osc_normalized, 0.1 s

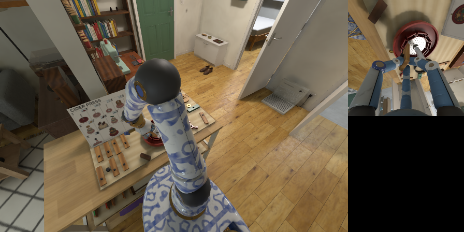R 457 -13 198, 17 -28 -94, 76 -57 31, 10, tips 0 -14 147, 11 7 146, -10 7 146. Base. Camera 6 108 853, 55 -36 -76, -55 -83 0

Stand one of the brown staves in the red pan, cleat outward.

[0.000, 0.000, 0.000, 0.000, 0.000, 0.000, 1.00, 0.000, 0.000, 0.000, 0.000, 0.000, 0.000, 0.000, 0.000, 0.000, 0.000, 0.000, 0.000]
